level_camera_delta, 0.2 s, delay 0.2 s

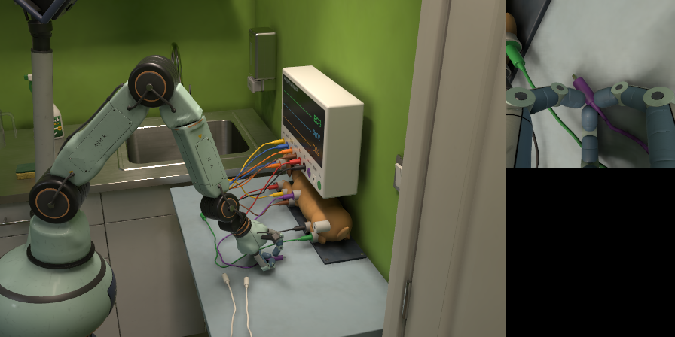R 49 880 1283, 54 80 26, -72 60 -35, 10, tips 0 -15 132, 12 5 132, -10 4 132. Camera 887, 0 43 90, 100 1 0

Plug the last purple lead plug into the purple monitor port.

R500473500500500500490t500503499i495499497m505499497
